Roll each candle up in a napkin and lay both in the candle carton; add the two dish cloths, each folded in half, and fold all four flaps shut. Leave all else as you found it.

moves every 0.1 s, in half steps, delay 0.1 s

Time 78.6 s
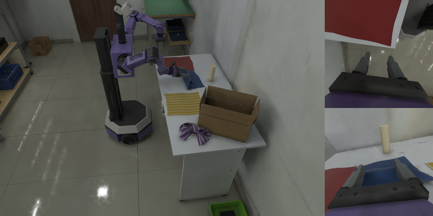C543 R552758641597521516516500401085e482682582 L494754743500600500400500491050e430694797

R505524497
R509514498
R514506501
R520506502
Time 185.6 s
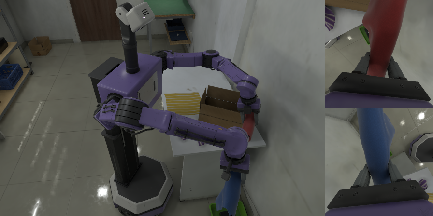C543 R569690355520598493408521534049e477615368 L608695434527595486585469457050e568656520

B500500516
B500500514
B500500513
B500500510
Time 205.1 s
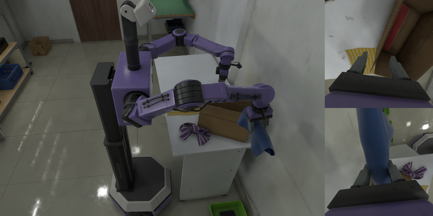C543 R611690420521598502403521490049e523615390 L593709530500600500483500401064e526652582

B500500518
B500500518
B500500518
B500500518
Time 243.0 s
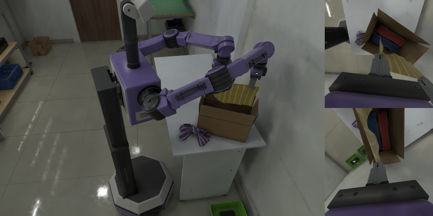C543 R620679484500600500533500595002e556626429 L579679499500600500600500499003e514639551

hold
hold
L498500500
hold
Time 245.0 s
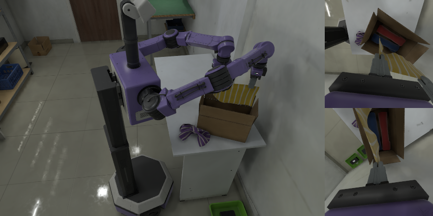C543 R620679484500600500532500595002e556626429 L579679499500600500600500499003e514640550

hold
hold
hold
hold
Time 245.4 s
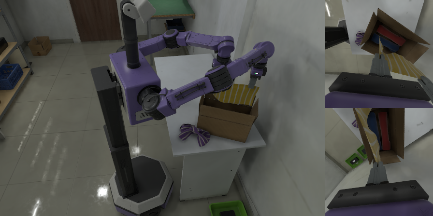C543 R620679484500600500532500595002e556626429 L579679499500600500600500499003e514640550

hold
R502502500 L496502501500498500500
R500518498498500500500 L494518499498486502500
R499536494 L493536494498470502500
R498554491496500499500 L490554491497458503500
R498562489 L490564491497452503500
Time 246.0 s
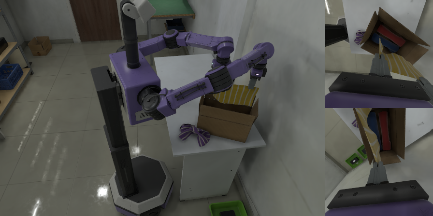C543 R620681484500600500532501595002e557627429 L578681498501600499600500505003e514641551

R496568489496500499500 L490570491497450503500
R496572489e509518488 L490572491497450503500
R496574491498502502500 L490574491497450503500
R496578491498502502500 L491576494497450503500
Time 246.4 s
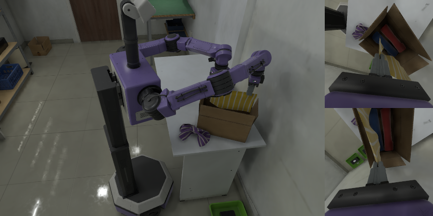C543 R619691482500600498532502595002e558629426 L577691496499600498595501531003e516648553

R496582491496502501500 L491582494497450503500
R496588491496500501500 L494588492497450503500
R496594491496500501500 L492596492497450503500
R496598491496500501500 L494600492497450503500
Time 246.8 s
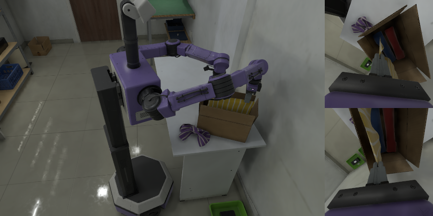C543 R619704481499600496532505595002e560634426 L576704495498600496584503555002e516657555

R496600491496500501500 L494602492495450505500e495578503
R495598493496500501500 L495598493495450505500e492578500
R497588495496500501500 L497590495495456505500
R498578500496500501500 L498576500495466503500
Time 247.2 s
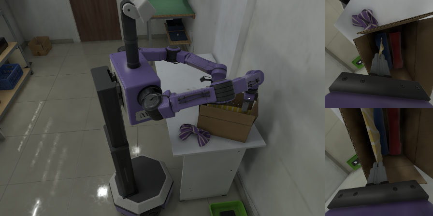C543 R618719479498600493532507594002e562640426 L575719494497600493566507575002e516669555

R500564508 L500564508498486502500
R504554517 L504554517498502500500
R507544524498500500500 L507546524498514500500
R508538527 L511538525497522497500
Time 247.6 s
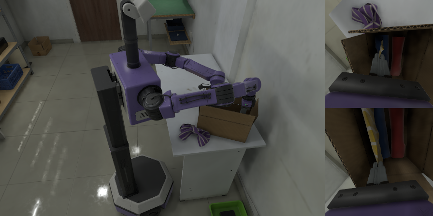C543 R618731480497600491532509594002e564646430 L575730494497600491555509583002e515676555

R507530524 L509532523500530498500
R506524520 L508524518503538497500
R505520513502500498500 L505518513507544495500
R504516511505500497500 L506514510510548494500
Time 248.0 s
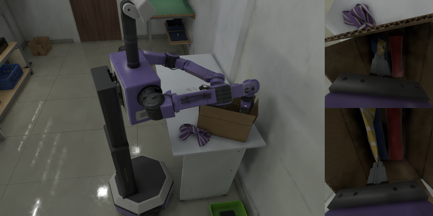C543 R620736484497599490532510594002e564651435 L577736498496600491567509574002e514678556

R504514509507500497500 L506514510510550494500
R502512509 L505514507509550496500
R504512509507500497500 L505512507509550496500
R504512509 L504512509509550496500
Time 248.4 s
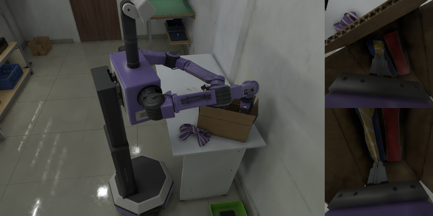C543 R620739485498600493532507594002e564653436 L578739500498600497584504554002e515677555

R504514511507500497500 L506514512510550494500
R505516513507500497500 L507516514512548494500
R506520518511500496500 L509520516515546495500
R509524523513500495500 L512524521521544497500
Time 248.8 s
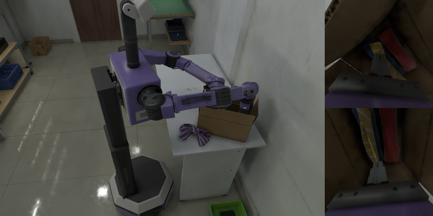C543 R621741487499600496532504595002e564655436 L579741501500600502595499530002e515675554

R511530525518500494500 L513528525526540496500
R512532529520500492500 L512532527528536496500
R511532531520500492500 L511532531526528496500
R511532531520500492500 L509532531526518496500
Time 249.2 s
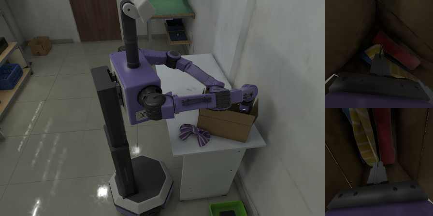C543 R622745491501600504532495595002e565658435 L581745505504599513600494508003e516674551

R513532532518500492500 L509532533522510495500
R511532531518500492500 L509532533520506494500
R511530531518500492500 L507532530517504496500
R512530529518500494500 L507532530515502495500
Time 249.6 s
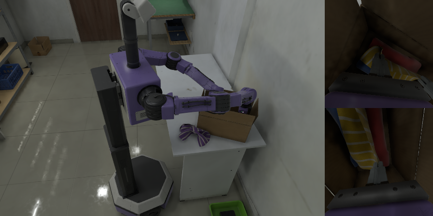C543 R624750496505599514532485594002e565663435 L582750510509596525600491499003e516675548

R512528527516500493500 L508530528513500497500
R511528525516500493500 L508528527511500496500
R508520518 L506520520
hold
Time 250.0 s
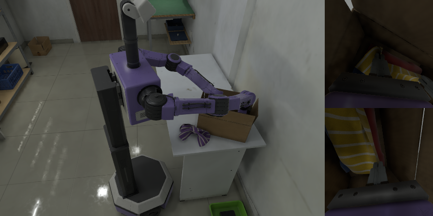C543 R625755500508597523531476592002e564668435 L584755514511594532599490497003e516677547

hold
hold
hold
hold
R502502502502500498517 L498502502502498500523
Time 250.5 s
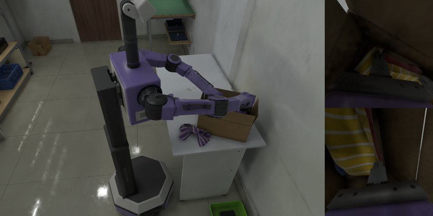C543 R626756502509596526531472591002e564669435 L584756516512593534599489496003e516678546

R503504505504500499500 L498504502
R502504509506500499500 L500504502502500498500
R502504511507500497500 L502502502502500498500
R503500515509500496500 L501500504502500498500
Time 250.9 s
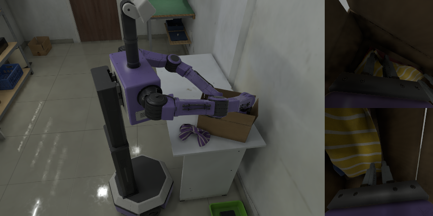C543 R626757502509596528531471591019e564670435 L584757516511593535599489497026e516678546

R504498517509500496500 L503498507502500498500
R506496518511500496500 L501496506502500498500
R505492515509500498500 L501494504
R504486509 L500488502500500500500
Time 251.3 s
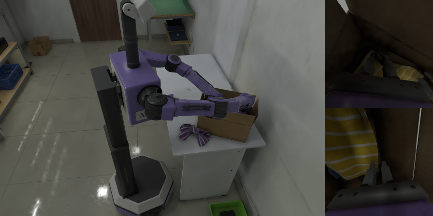C543 R627757504511594532530466589019e564671435 L585757517512593536599488496026e516678546

R502478502500500500500 L498478498496500501500
R498468498 L497468493493500503500
R497462493494500501500 L495460487491500504500
R493456486489500504500 L494454480487502505500
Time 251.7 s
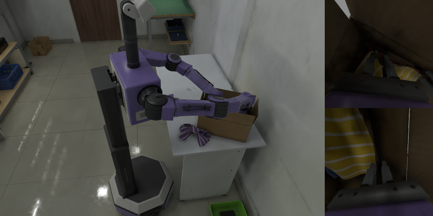C543 R627754505512593534530464588019e564670434 L585754516512593535599488496026e516676548

R491450477480500506500 L492450473482502508500
R487444466473500510500 L487444466477504509500
R485434460471500510500 L484436462475504511500
R485426456471500512500 L483426465473506510500
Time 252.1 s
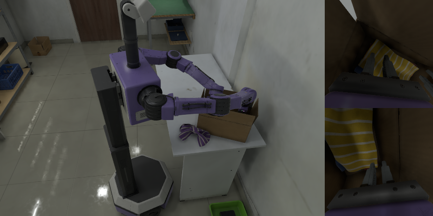C543 R626747502509596526531472591019e565664433 L583747513509596527600492496026e516673551

R485416458473500510500 L482418471473506510500
R488406460473500510500 L482408480473506510500
R489398467475500509500 L481400483475506511500
R492392473480500508500 L481392492479506510500
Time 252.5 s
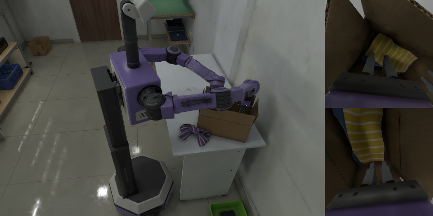C543 R624735496504599512532487594019e565654433 L581734508505599512600496494026e516668556

R494386480484500507500e487436513 L480388496484504507500
R495382487489500504500e485434511 L481384502488502506500
R496384491491500504500 L480386506491500504500
R497412495 L485414505
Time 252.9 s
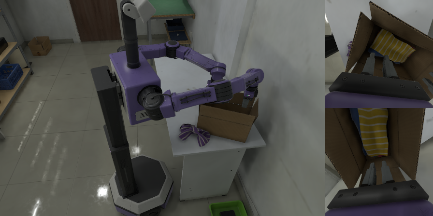C543 R623718492501600502532497595019e563644435 L578717507501600502600499492026e515660561

L491450504
hold
hold
hold
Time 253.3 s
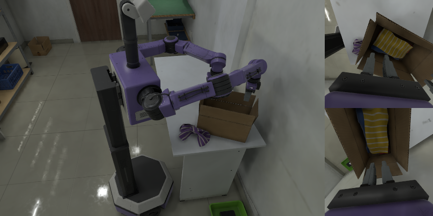C543 R623707492500600500532500595019e561639436 L576706507500600500600500492026e514655564

hold
R489498477500514500510 L489500520496500499534
R480498452500530500500 L479500538492498500500
R473500430500544500500 L471500555488498499500
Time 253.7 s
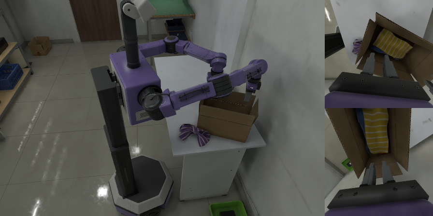C543 R623707491500600500533500594030e561639435 L576706508500600500600500492039e514655564

R468500423500550500500 L468500558488498499500
R468500423500550500500 L468500560487498501500
R468500425500550500500 L468500560487498501500
R467502427500550500500 L468500560485498501500
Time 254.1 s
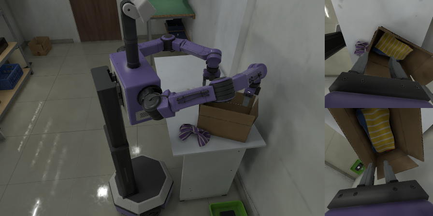C543 R619707480500600500555500583029e560634422 L572706516501600493600499493060e508657576

R468502431500552500500 L468500558485498501500
R468502435500552502500 L468498558485498501500
R467502439500552502500 L471500557487498501500
R466502443500550502500 L471500557487500501500
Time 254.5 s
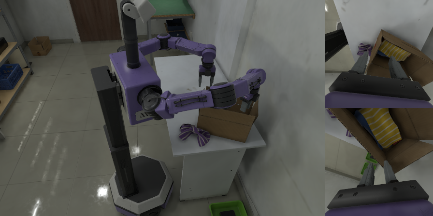C543 R614707469501600500576499565029e557632409 L567706526500599485600499494060e501660586

R465502447500550502500 L471500555487500501500
R466502453500550502500 L472500553487498501500
R467502458500550500500 L472500553485498501500
R465504465500550502500 L472498551485498501500
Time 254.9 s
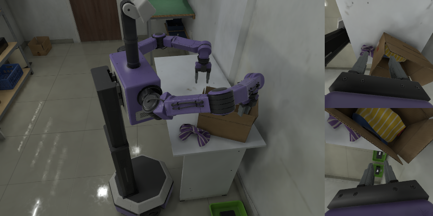C543 R609707460500600500591500542029e554631400 L562706534500598479600498495060e494662594

R465504472500550502500 L474498552485498501500
R462506477503550505500 L472498549485498501500
R463506481505550507500 L475500548485498501500
R463510481506548510500 L475500546484498500500
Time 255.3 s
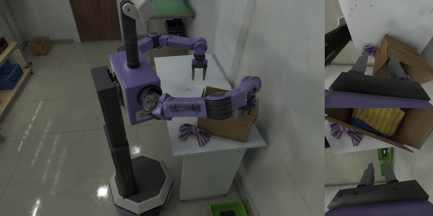C543 R603708455499600501599500516029e551632393 L558706542501596471600498496060e486664600

R463512483508548510500 L476502544484498500500
R462516485508548510500 L478502542484498500500
R462520485508548510500 L476502542484498500500
R462524485508548510500 L479502540484498500500e455520518
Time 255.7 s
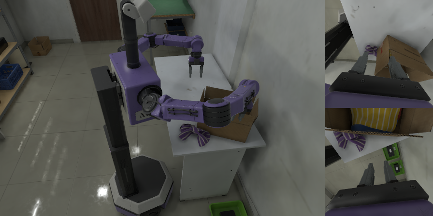C543 R597710453496600506599505490029e548634387 L554706549501593463600498497060e478666604

R464526488508548510500 L479502540485498501500e457514517
R464526488508550510500 L479504540484498500500e458516515
R465528490508550510500 L479504540485498501500
R463530490508550510500 L479504540484498500500
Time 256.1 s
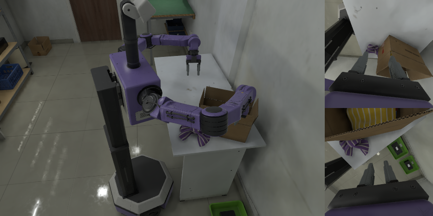C543 R592713451493599511593511464029e545638381 L551707556501589455600498499060e471668607

R463534492508548510500 L479506538484498500500
R463534492508548508500 L479506538484498500500
R463536492508548508500 L479506538484498500500
R463538494508548508500 L477506540484498500500
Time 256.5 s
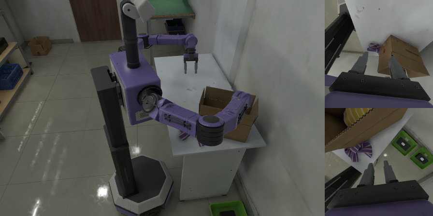C543 R586718449491598518579518442029e541644375 L547708562502585447600497500060e465670609

R463538494508550510500 L477506540484498500500
R462538495508550510500 L476506542484498500500
R462540495508550510500 L479506540484498500500
R462542497508548510500 L478506542484496500500
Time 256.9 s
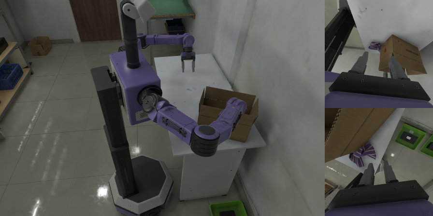C543 R580724448493597524560524424029e536651369 L544708568503580440600498501060e459670610

R461542499510546510500 L478508542484496500500
R460542503518540510500 L476508544482496500500
R457542511530532511500 L475508546480498499500
R457544519539526511500 L475510546478498499500
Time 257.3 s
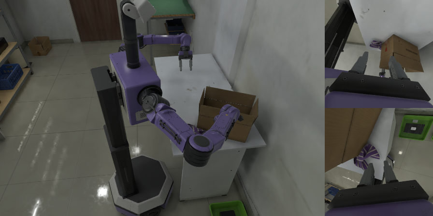C543 R574731448494595531538531413029e530659364 L540710575504574433600498503060e454670611

R455548529543524510500 L475512546477498501500
R455550537545522510500e437566481 L475514546475496501500
R455554545545522510500e443562487 L475516546475496501500
R456554551545522510500e452556493 L475518548475496501500
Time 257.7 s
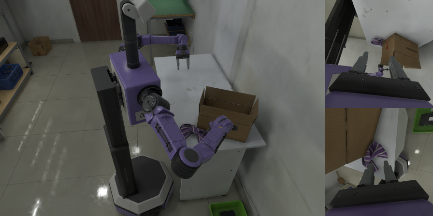C543 R567738451495586551523551417029e520670359 L537711582505565424600498505060e451671611

R455558555545522510500 L475518548475498501500
R452560557545524510500 L475518548475498501500
R452564559545524510500 L475518548475498501500
R451566563545524510500 L474520550478496499500
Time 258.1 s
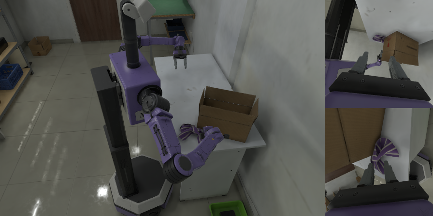C543 R560747459497571571510571430029e513679359 L533714589506554416600499507060e450672611

R453562563543522510500 L475520548478496499500
R465546547531516507500 L482516535
R479526528 L489508520490498500500
L497504505496500501500
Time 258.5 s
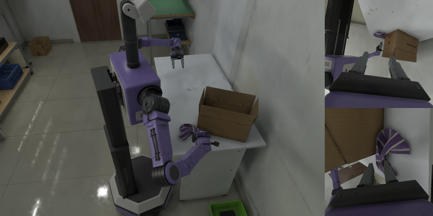C543 R553757469503553585498585447029e502695363 L529717597508544410600499509060e450674611

hold
L500500498
R500500500
R497502505
